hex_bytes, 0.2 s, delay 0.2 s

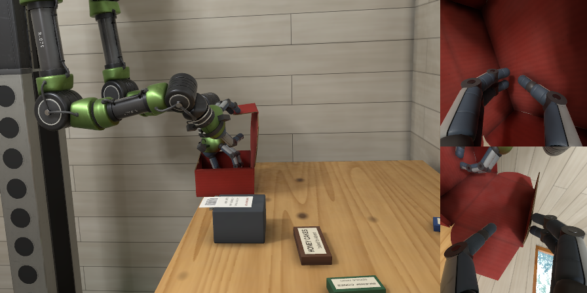R 36 200 1343, 54 17 82, -18 -93 32, 57, tips 0 -38 145, 12 38 146, -12 34 146. L 27 380 1491, 56 76 -34, -64 65 40, 13, tips 0 16 146, 12 -15 146, -12 -14 146. Base. Camera 1187, -1 19 98, 100 4 0

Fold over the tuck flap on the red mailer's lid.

73A7AC6AD8578128EAB178008357F88007D57F68007CD7F8800800800800800800AB8800800800800800800800800800800800800
